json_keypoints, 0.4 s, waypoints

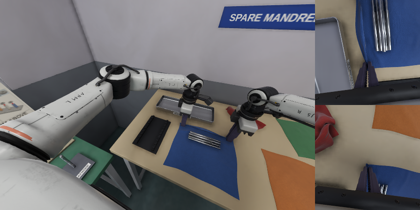R 571 -168 863, 1 0 -100, -100 -3 -1, 5. L 568 68 863, 0 0 -100, -100 -4 0, 5. Base. Head 25 40. Camera 146 36 1331, 70 32 -64, 42 -91 0
{"right": {"points": [569.8, -167.2, 983.2, 583.4, -167.3, 863.3, 558.0, -168.1, 863.1]}, "left": {"points": [567.0, 67.5, 983.2, 554.9, 67.2, 863.1, 580.2, 68.1, 863.3]}, "base": [0.0, 0.0, 0.000], "head": [0.436, 0.697]}

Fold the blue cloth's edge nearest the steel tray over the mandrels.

{"right": {"points": [566.1, -168.8, 983.1, 580.4, -169.4, 863.4, 556.2, -170.2, 862.9]}, "left": {"points": [562.5, 68.0, 983.2, 552.8, 68.5, 862.9, 577.0, 69.4, 863.4]}, "base": [-0.1, 0.0, 0.000]}
